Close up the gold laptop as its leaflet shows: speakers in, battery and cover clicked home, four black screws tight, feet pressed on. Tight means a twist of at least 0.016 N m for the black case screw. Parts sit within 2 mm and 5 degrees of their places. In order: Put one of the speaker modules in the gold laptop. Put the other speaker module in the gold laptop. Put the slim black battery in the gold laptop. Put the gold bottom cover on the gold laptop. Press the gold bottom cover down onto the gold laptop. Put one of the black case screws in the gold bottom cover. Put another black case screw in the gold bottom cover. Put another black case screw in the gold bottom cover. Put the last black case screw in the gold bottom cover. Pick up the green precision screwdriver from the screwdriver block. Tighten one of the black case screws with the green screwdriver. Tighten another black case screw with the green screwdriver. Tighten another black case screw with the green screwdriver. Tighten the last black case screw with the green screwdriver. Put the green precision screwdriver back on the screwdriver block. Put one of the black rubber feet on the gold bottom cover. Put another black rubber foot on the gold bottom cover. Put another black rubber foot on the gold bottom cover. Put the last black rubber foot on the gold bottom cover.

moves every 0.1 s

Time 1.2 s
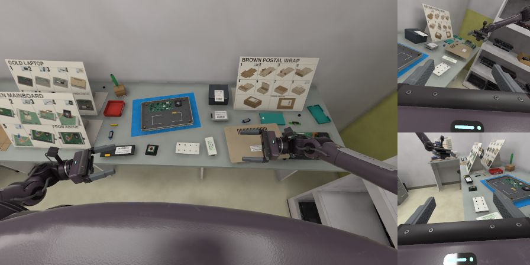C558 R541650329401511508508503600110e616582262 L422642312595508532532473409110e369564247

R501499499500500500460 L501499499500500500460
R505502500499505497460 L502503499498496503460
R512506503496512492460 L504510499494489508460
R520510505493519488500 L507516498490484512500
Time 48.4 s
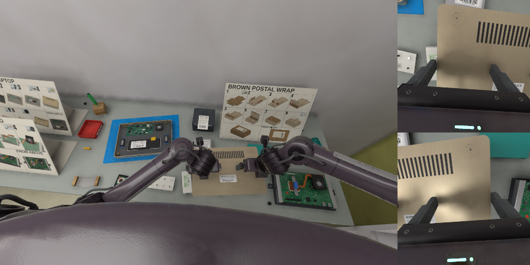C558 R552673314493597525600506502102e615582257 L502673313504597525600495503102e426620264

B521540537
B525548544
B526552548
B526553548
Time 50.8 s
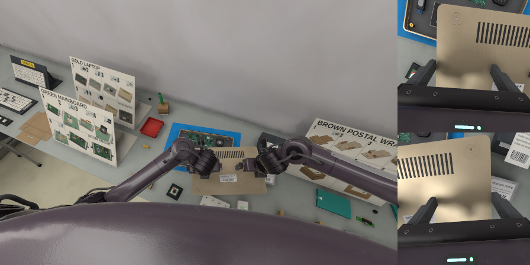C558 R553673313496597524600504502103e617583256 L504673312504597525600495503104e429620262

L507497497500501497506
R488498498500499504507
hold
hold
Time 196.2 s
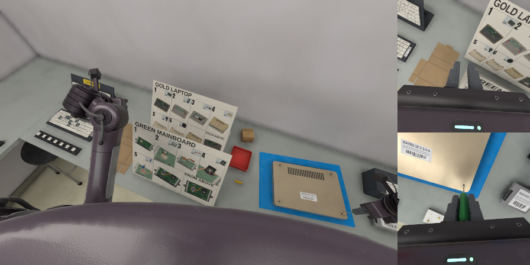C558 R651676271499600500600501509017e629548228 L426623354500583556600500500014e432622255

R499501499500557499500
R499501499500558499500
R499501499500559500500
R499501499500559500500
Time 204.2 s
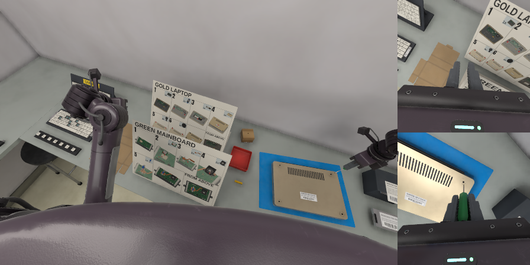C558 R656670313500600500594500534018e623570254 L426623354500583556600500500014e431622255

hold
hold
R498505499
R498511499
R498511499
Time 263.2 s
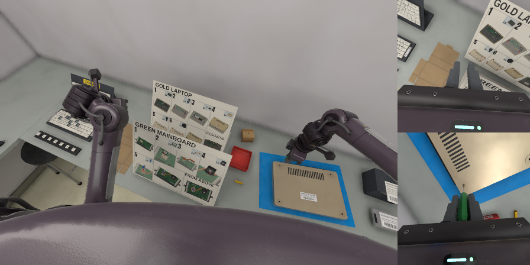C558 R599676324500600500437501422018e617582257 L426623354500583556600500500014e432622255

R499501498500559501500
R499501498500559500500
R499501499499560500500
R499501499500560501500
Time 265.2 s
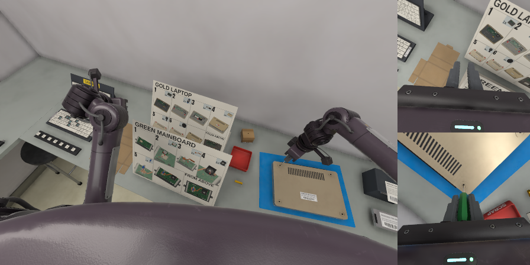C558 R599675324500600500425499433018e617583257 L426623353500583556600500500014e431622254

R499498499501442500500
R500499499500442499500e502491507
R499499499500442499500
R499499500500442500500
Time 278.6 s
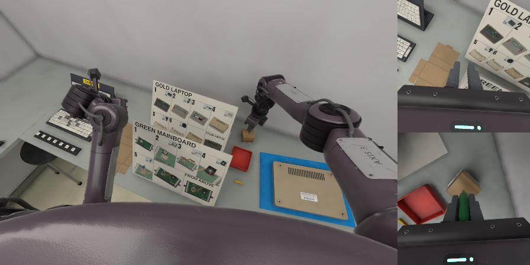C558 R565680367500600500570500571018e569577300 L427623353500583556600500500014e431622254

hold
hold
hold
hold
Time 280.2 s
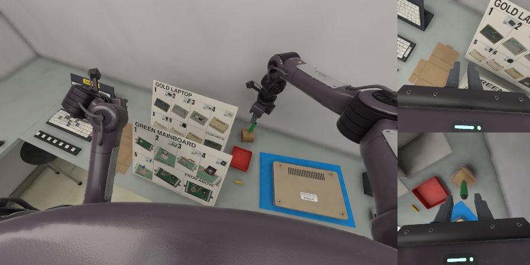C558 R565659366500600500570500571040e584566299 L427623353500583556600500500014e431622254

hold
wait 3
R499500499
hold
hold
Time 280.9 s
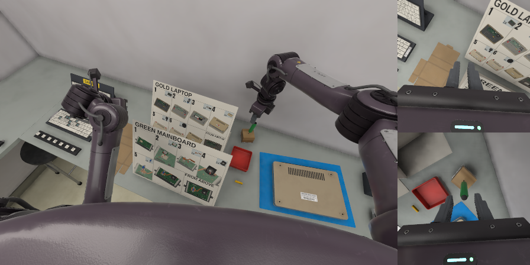C558 R565659367500600500570500571040e584566299 L427623353500583556600500500014e431622254

R500499498
hold
R499499499501500501500 L499494505
R497499502503499503500 L496486516499501500500
R494499504504497504500 L494478527497502500500
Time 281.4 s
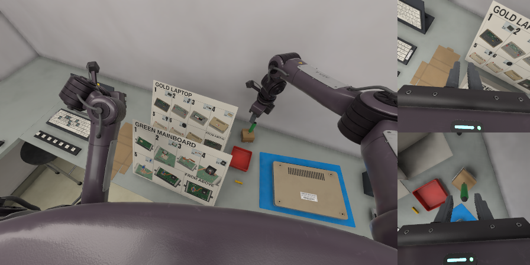C558 R564659368497600503570500572040e585566299 L425619359500583555600500499014e429621259

R493499506504496505500 L493473534497502500500
R492500506505497506500 L492471537497502500500
R492499506506497506500 L492469537497503500500
R493498505506496506500 L492468536497503500500
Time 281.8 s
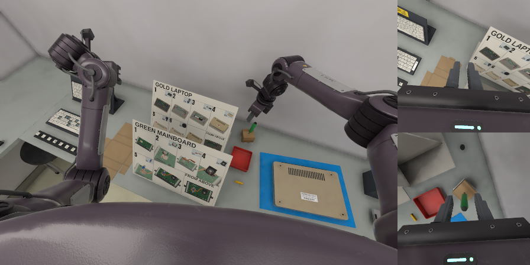C559 R560659371488599510565500576040e589567296 L422606375502586550600500495014e424612279

R492498505505496507500 L493468536497502500500
R493499505505497506500 L493469537498502500500
R493498505505497505500 L492469537498503500500
R494498504504497505500 L492471535498503500500
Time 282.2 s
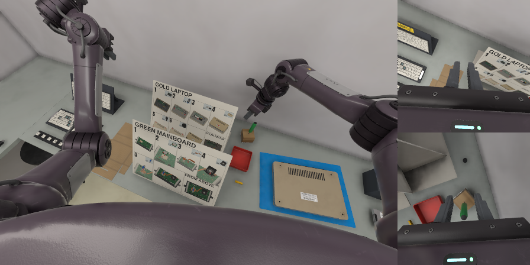C559 R557659374479596516561500579040e592568294 L418593392504589546600500492014e427597298

R496499502503498503500 L494474532498502501500
R498499500502499502500 L496479525498501501500
L497484517499501500500
L498490509
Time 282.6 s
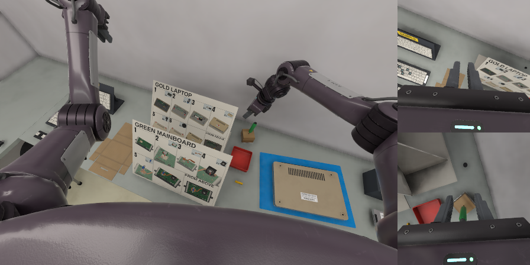C559 R556659375476595518560500580040e593569293 L416585403505590543599500490014e430583308

hold
hold
hold
hold
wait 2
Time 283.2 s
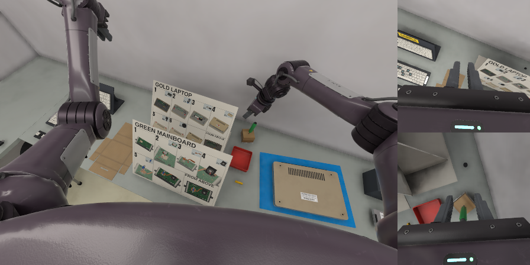C559 R556659375476595518560500580040e593569293 L416584403504590543599500490014e430582309

L501499498
hold
hold
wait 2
L500501498
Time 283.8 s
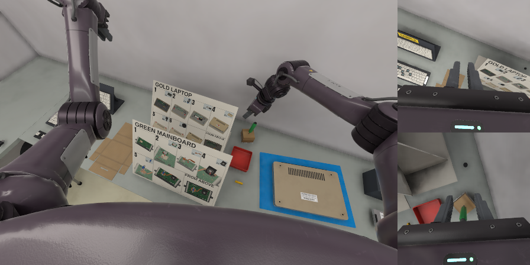C559 R556659375476595518560500580040e593569293 L416585403504590543599500490014e430582309

Re495502504 L500504498e503502502
Re497504503 L500506498e503505502
R500498498e498506503 L500508498e503507502
Re498506503 L500510498e503508502
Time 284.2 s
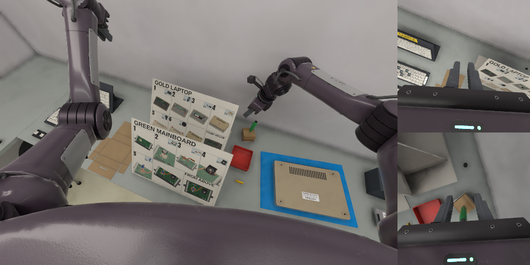C559 R556655375476595518560500580040e594567293 L416585403504590543599500490014e430582309

Re498508503 L501513498e503510502
Re498509503 L501514498e503512502
Re498510503 L500516498e503514502
R500498498e499510503 L500517498e503515502
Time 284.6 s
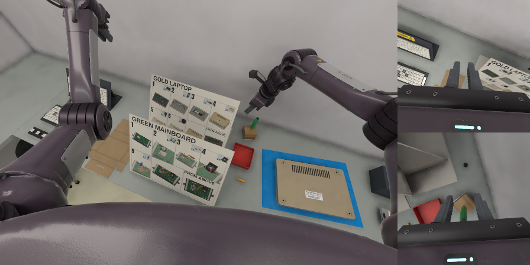C559 R556648375476595518560500580040e595564293 L416585403504590543599500490014e430582309

Re499510503 L500519498e503516502
Re498511503 L500519498e503516502
Re497511504 L500520498e504516502
Re497510504 L500519498e503516502
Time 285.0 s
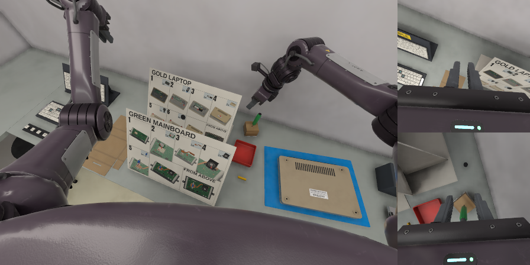C559 R556640375476595518560500580040e597560293 L416586403504590543599500490014e431582309

Re497510504 L500519498e503516502
Re497511504 L500518498e503516502
Re497511504 L500518498e503516502
Re497511504 L500517498e503516502
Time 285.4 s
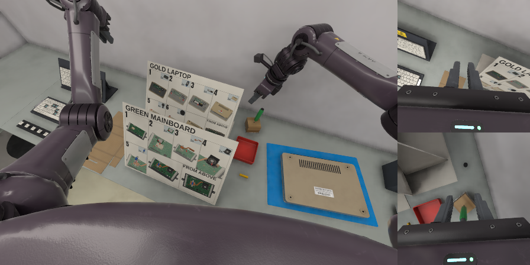C559 R556631375476595518560500580040e598556293 L416587403504590543599500490014e431582309

Re496511504 L500516498e503516502
Re496510504 L500516499e503515502
Re495510504 L500516499e503515502
Re495510504 L500515498e502514503
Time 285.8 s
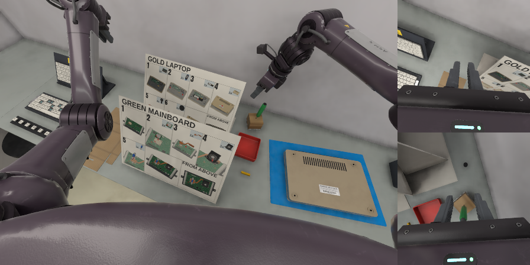C559 R556623375476595518560500580040e598553293 L416586403505590543599500490014e431582309

R500500499e495511504 L500513498e501513503
Re495509504 L500511498e501511503
Re495506504 L500508498e502508503
L500506498e503505502
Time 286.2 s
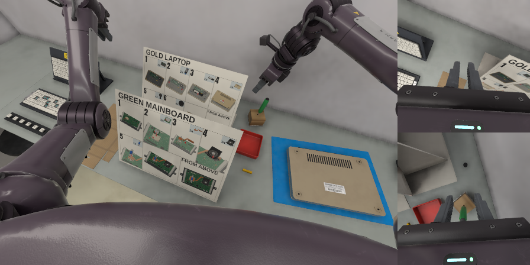C559 R556617375476595518560500580040e598550293 L416584403504590543599500490014e430582309

R500500498 L500504498e503502502
hold
R500500498
hold
hold
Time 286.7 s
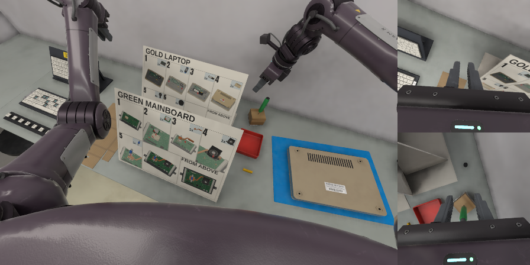C559 R556616375476595518560500580040e599550293 L416584403504590543599500490014e430582309

R496508502500501501492
R492517506501501502500e491502505
R488524509502501503500
R487525511503502503500
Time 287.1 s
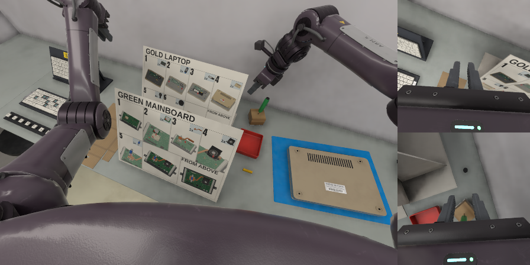C559 R552625379473594520561501579032e596552294 L416585403504590543599500490014e430582309

R486528510503502503500
R486528511504502504500
R486528511504502504500
R487528510503502503500
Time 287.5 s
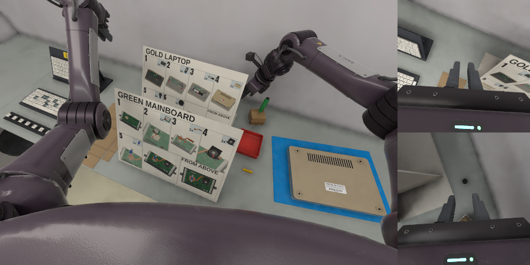C559 R546637384469592525564500577032e592559296 L416585403504590543599500490014e430582309

R488525508503504503500
R489522507503507503500 L500499499
R492519505503507502500
R493516503502506502500
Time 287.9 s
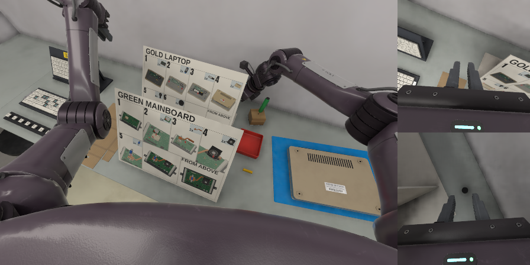C559 R542647388469590531570500571032e589566297 L416585403504590543599500490014e430582309

R495512502502505502500
R497507501
R499503499500501500500
hold
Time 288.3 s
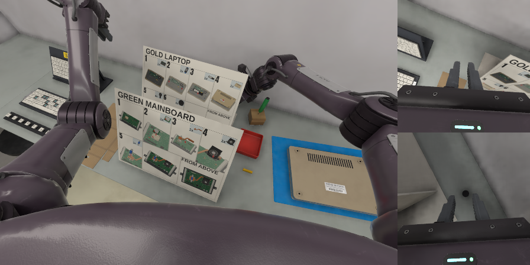C559 R540650388468589533573500568032e587568297 L416585403504590543599500490014e430582309

hold
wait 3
R501499499
hold
R501499498
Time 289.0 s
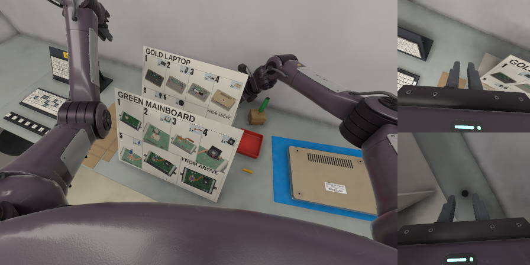C559 R540650389469589533573500568032e587568297 L416585403504590543599500490014e430582309

hold
hold
R496509502
R493519506
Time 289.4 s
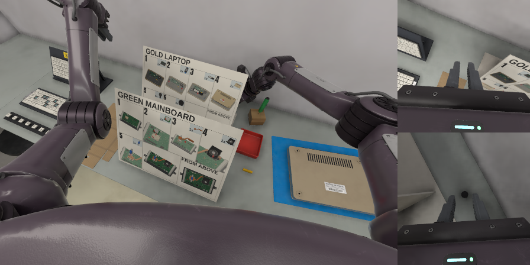C558 R539654390469589533573500568032e585569298 L416585403504590543599500490014e430582309

R492519506501500500500
R495513504
R498507500
R500501499
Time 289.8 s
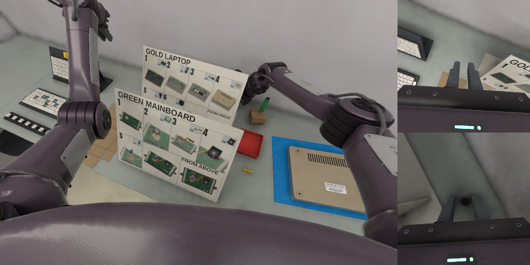C559 R538659392469589534573500568032e579572299 L416585403505590543599500490014e430582309

hold
hold
R500498498500500500468
hold
hold
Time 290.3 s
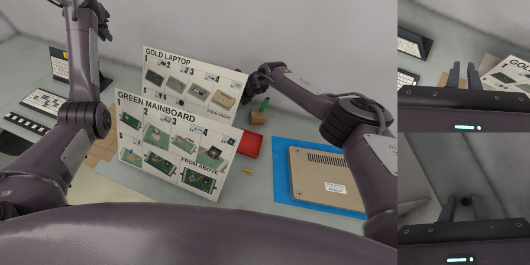C559 R538659392469589534573500568025e579572299 L416585403504590543599500490014e430582309

hold
hold
hold
hold
hold
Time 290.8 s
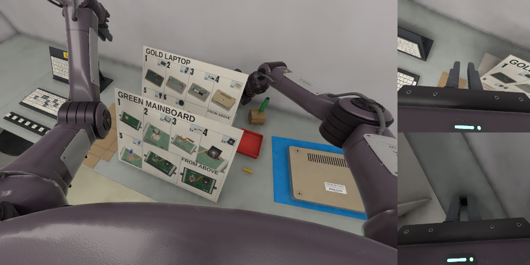C559 R538659392469589534573500568012e579572299 L416585403504590543599500490014e430582309

R503492495
R506484492
R508478490
R510475488499498500500
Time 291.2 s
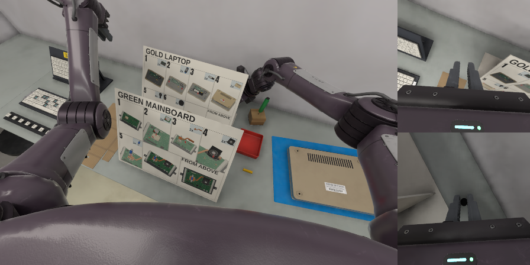C559 R540652389469589534573499568012e585569297 L416585403505590543599500490014e430582309

R512470488498494499500
R513467489497491497500
R513465488497492497500
R514463487497495497500
